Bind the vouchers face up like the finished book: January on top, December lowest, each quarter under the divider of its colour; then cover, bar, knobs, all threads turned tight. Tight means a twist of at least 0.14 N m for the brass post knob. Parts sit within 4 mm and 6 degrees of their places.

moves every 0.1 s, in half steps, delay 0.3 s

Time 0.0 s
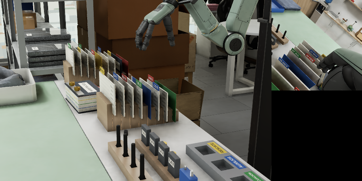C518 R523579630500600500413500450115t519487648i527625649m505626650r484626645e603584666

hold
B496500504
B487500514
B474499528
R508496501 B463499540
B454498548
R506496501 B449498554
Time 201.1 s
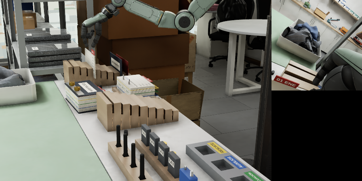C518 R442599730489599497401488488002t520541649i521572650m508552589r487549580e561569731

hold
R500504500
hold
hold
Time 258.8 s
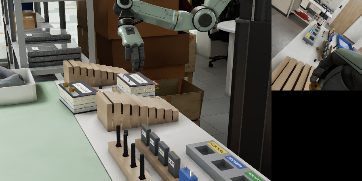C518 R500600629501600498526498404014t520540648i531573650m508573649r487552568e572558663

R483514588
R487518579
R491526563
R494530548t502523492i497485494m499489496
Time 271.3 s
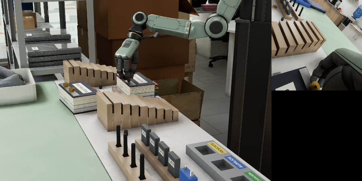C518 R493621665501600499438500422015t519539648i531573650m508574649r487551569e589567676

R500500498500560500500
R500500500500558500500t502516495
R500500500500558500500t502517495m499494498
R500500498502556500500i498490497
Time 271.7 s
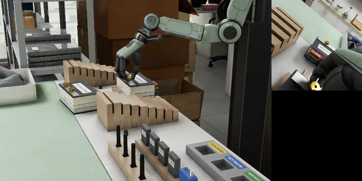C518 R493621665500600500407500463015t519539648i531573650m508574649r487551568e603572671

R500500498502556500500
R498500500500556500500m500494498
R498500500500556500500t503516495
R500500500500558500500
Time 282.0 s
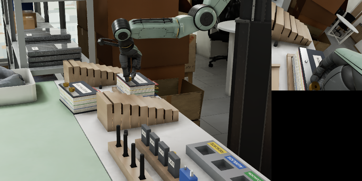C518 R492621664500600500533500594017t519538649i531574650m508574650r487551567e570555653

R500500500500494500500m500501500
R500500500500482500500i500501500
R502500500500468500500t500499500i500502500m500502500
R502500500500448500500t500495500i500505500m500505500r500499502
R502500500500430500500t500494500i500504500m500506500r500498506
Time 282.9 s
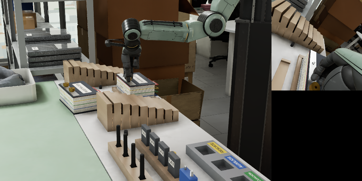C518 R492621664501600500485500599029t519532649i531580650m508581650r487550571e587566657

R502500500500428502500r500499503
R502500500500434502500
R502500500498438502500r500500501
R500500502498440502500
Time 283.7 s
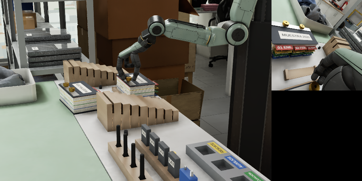C518 R493621664500600500408500538030t520531649i531581650m508581650r487548580e608574665

R502500500498444502500
R502500502498444500500
R500500502500442500500
R498500502500440500500
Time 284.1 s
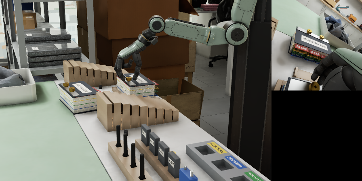C518 R493621665500600500400500495030t520531649i531581650m508581650r487549580e608574668

R500500502498438498500
R500500502498432498500
R500500502500428500500
R498500502500424500500
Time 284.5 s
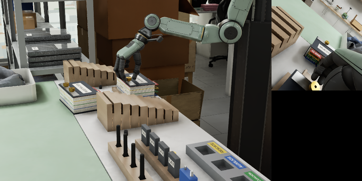C518 R493621665499600500415500447030t520531649i531581650m508581650r487549580e599571673

R498500500500420498500
R498498500500418498500
R500498500498418498500
R500498500500428498500
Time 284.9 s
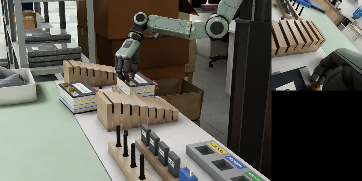C518 R493622665499600500450500413030t520531649i531581650m508581650r487549580e588567676

R500498500500440498500
R502500500500462498500
hold
hold
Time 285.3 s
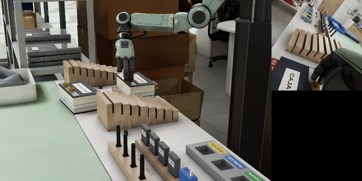C518 R492622665499600500507500400030t520531649i531581650m508581650r487549580e569556679

R500498500500500500500t500501500i500498500m500499500
Rt500504500i500495500m500496500
Rt500505500i500494500m500495500
Ri500494500m500495500
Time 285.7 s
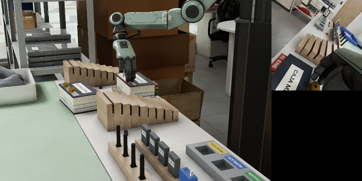C518 R493622665500600500524500403030t520531649i531581650m508581650r487549580e564551679

Rt500504500i500496500m500495500
Rt500504500i500499499m500496500
Rt500503499i500496499m500499499
Rt501516495i499490497m499493497r500500498
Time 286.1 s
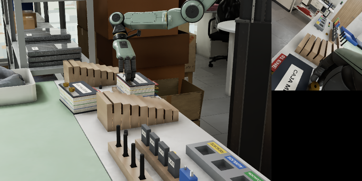C518 R492621665500600499524500403021t520536649i531575650m508576650r487549580e563551679

Rt502522492i498487496m499490495r500500496
R502500500500514500500t502518494i498489496m499491496
R502500500500532500500i498489497r500500496
R500500500500554500500t502518495i498489497m500491497r500500497
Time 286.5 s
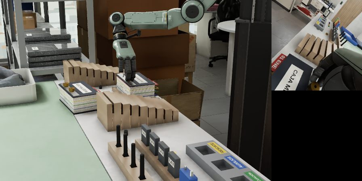C518 R492621665500600500524500403017t520538648i531573650m508575649r487549579e564551679

R500500500502572500500t503520494i498488497m500489496r500500497
R502500500502580500500t503523493i498487496r500501497
R502500500500582500500t504521493i498488496r500501497
R500500500500580502500t504518494i498490496m499490496r500501497
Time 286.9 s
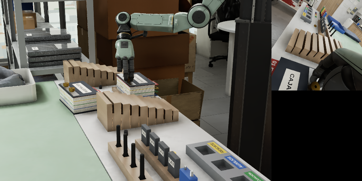C518 R493621665501600500493500400016t519538648i531572650m508574649r487549574e571557679

R500502500502578502500t505515495i498492497m499492497r500501497
R500500500502574502500t504513496i498493497r500501497
R500500500500568500500i498493498m500494498
R500500498500564500500i498492497m500493497r500501499
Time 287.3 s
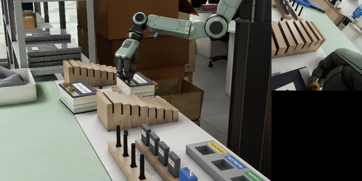C518 R493621665501600500437500422015t518539648i532572650m508574649r487550570e590568676

R500500498502560500500t504515496i498491497
R500500498502558500500
R500500498500556500500t504516495
R500500500500554502500
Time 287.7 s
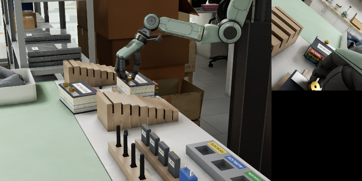C518 R493621665501600499407500464015t519538648i532572650m507574649r487551568e603573671

R500500500502554500500
R500500498502556500500i497491497
R500500498500558500500
R500500500500558500500
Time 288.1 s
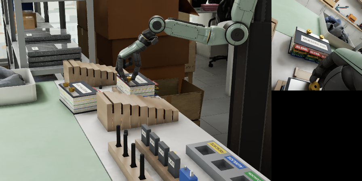C518 R493622665500600499400500506015t519539648i532572650m507574649r487551568e609574668

R500500500500558498500
R500500498500562498500t504517495i498490497m500492497
R498500500500568498500
R498500500500570500500
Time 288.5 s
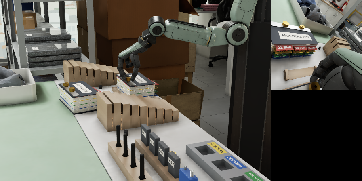C518 R493622664500600499415500553015t519538648i531573650m507574649r487551568e606573664

R498500498502576500500
R498500500500580498500
R498500500500582498500
R498500500500582498500t504515495i498491497m500494497
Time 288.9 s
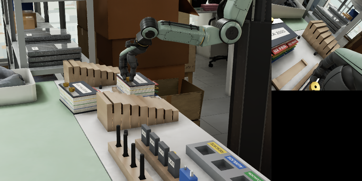C518 R493622664499600499448500586015t519538648i531572650m507573649r487551568e598571661

R498500500498574498500
R498500500498562498500
R500498500498538498500t505516495i498490497m501493497
Rt505518495m500492497
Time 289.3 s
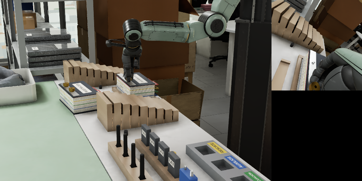C518 R493622664499600500508500600015t519538648i531572650m507573649r487551568e581563655

Rt505519494i498489496
hold
Rt503516496i498490497m500493498
Rt501507498i499496499m500497499
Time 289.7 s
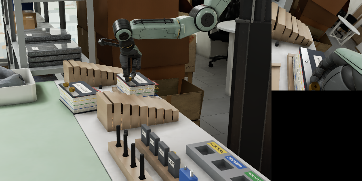C518 R493622664500600500530500595015t519538648i531572650m508573649r487551568e571556653

R500500500t500499500i500501500m500501500
R500500500500496500500
R500500500500492500500i500501500m500501500
R500500500500482500500t501500500i500501500m500501500
R500500500500468500500t500498500i500502500m500502500
R502500500500446500500t500495500i499506500m500505500r500499502
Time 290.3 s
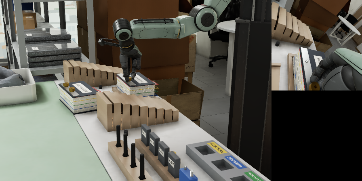C518 R493622664500600500529500596019t519536648i531574650m507575650r487551568e571556653

R502502500500428500500t500494500i499506500m501506500r500499506
R504502499500420502500t500497500m501504500r500497508
R502500498500418502500m501501500r500498508
R502500500500422502500r500499506
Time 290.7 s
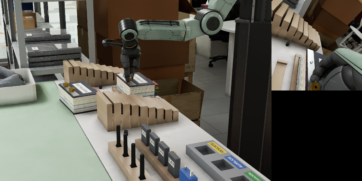C518 R492622664501600500504500600023t519534648i531576650m507577650r487551568e579562655

R502500502500426502500
R502500500500428502500r500500502
R502500500498434502500
R500502500498438502500
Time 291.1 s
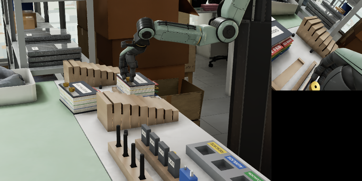C518 R493622664501600500446500584031t519531648i530581650m508581650r487548577e596570660

R500502500500440502500
R500500502500442502500
R500500502498442500500
R500500500498444500500
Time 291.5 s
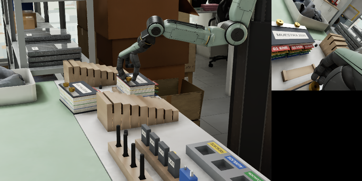C518 R493622664500600500411500546030t519531648i530581650m508581650r487548579e607573665

R500500500498444502500
R500500502498442500500
R500500502500442500500
R500500502500442500500
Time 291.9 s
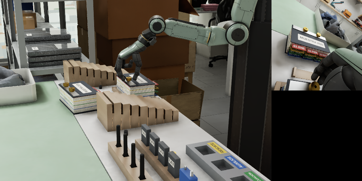C518 R493622665500600500400500504030t519531648i530581650m508581650r487548579e609574668

R500500502498440500500
R500500500498436500500
R500500502500432500500
R500500502500428498500
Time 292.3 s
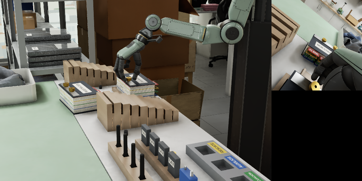C518 R493622665500600500411500455030t519531648i530581650m508581650r487548579e601572672

R500500502500424498500
R498500502500420500500
R498500500500418498500
R500498500500420498500
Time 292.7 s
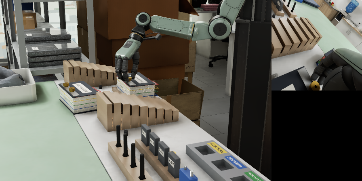C518 R493622665500600500440500420030t519531648i530581650m508581650r487548579e591568675

R500498500500430498500
R500498500500444498500
R500498500500468498500
hold
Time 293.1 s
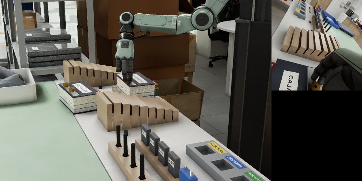C518 R493622665499600500498500400030t519531648i530581650m508581650r487548579e572558679

hold
R502500500500500500500
hold
Rt500501500i500497499m500498500
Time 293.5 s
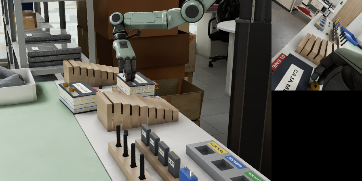C518 R492622665500600500525500403030t519531648i530581650m508581650r487548579e563551679

Rt500504500i500494499m500495500
hold
Rt500504500i500496500m500495500
Rt500503500i500502500m500499500
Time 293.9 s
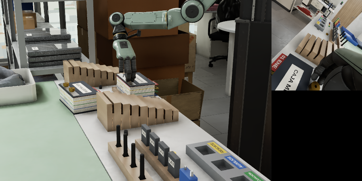C518 R493622665500600500525500403030t519531648i530580650m508580650r487548579e563551679

Rt500503500
R500500500t500503500i500502500
Rt500499500m500499499
Rt501510497i500494499m499493498r500500498
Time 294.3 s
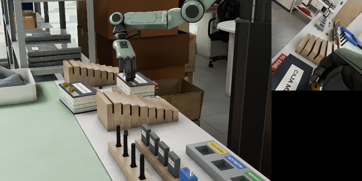C518 R493622665500600500525500403021t520536648i530576650m508576650r487548579e563551679

Rt501516495i499491498m499490497r500500496
R500500500500504500500t501516495
R500500500500518500500t502517495i499493498m500491497r500500496
R502500500500536500500t502520494i499492498m500490496r500500497
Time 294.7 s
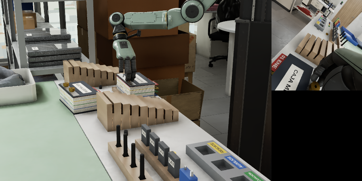C518 R493622665500600500525500403016t520539648i531575649m508574649r487548577e563551679

R502500500500556500500t502522492i499491497m500489495r500500497
R502500498500572500500t502523492i498490497r500501497
R502500498500580500500t502524491m499488494r500501497
R502500498502582500500i498489497r500501497
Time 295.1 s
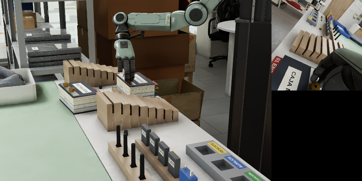C518 R493622665500600500505500400015t520540648i531574649m508574650r487548574e568554679

R500500498502580500500i498490497r500501497
R500500498500576502500t502522492
R500500498500572502500t502521492i498491497m500490496r500501498
R500500498502568502500
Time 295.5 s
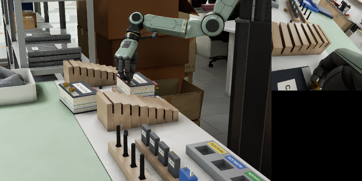C518 R493622665501600500441501419014t520540648i531574649m507573649r487550569e590568676

R500500498502564500500t501520493i499491497r499502499
R498500500502562500500
R498500500502558500500
R500500500502556502500
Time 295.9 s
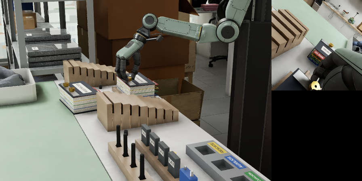C518 R493622665501600499411500454015t520540648i530574649m507573649r487551568e601572672

R498500500502556502500i498492497
R498500500500558500500
R498500500500558500500
R498500500500556500500
